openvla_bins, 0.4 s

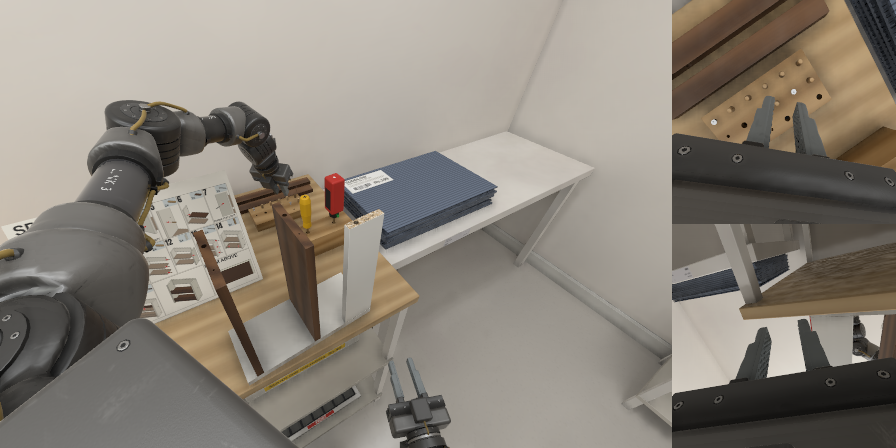R 146 317 628, -16 -65 74, -99 10 -12, 32. L -177 -107 907, 12 44 89, 96 19 -22, 23. Base. Head 32 42. Camera 627, 0 -74 -67

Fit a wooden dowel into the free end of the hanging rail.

128 128 128 128 128 128 74 126 140 141 123 115 118 52 128 128 128 128 128
